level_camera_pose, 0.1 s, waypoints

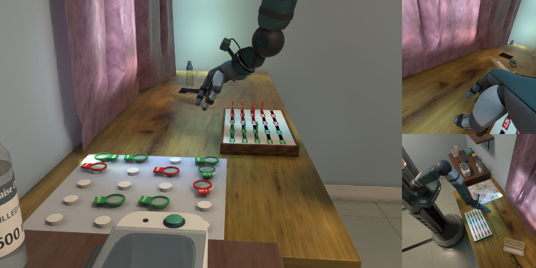R 5 251 972, -52 83 -19, -30 4 95, 24, tips 15 20 124, 15 74 126, 6 43 74. Base. Camera 354, 0 33 94, 100 0 0
R501563493448583481470504595024t500500500i500500500m500500500 B500500500

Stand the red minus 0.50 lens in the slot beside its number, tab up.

R479563473452584474461507592024t500499500m500501500
